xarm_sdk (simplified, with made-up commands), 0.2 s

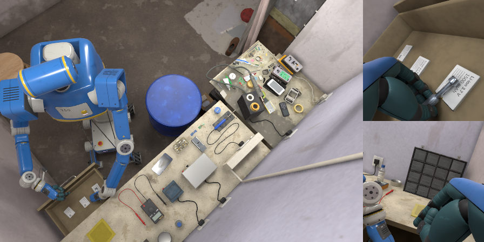R 518 -150 258, 12 62 -77, 82 38 43, 0, tips 21 44 80, 18 47 124, 6 44 75. L 553 -36 16, 0 0 -100, -27 96 0, 11, tips 15 -33 125, 21 -59 126, 4 -59 126. Base. Camera 649 387 1840, -27 11 -96, 18 98 6
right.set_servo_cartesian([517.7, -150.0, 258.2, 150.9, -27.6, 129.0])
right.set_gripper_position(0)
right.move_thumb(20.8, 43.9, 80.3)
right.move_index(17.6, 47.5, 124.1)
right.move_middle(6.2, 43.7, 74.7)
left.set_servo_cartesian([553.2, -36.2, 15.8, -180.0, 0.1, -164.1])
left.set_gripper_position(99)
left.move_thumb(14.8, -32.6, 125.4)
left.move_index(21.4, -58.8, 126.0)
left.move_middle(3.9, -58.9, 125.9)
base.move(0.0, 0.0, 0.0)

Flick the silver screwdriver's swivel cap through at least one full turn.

right.set_servo_cartesian([517.8, -149.8, 258.1, 151.0, -27.6, 129.0])
right.move_thumb(20.7, 43.9, 80.1)
right.move_index(16.7, 48.2, 124.6)
right.move_middle(6.2, 43.7, 74.6)
left.set_servo_cartesian([553.1, -35.8, 15.3, -180.0, 0.1, -164.1])
left.set_gripper_position(0)
left.move_thumb(16.3, -46.3, 120.8)
left.move_index(20.4, -53.9, 123.4)
left.move_middle(3.9, -57.5, 124.3)
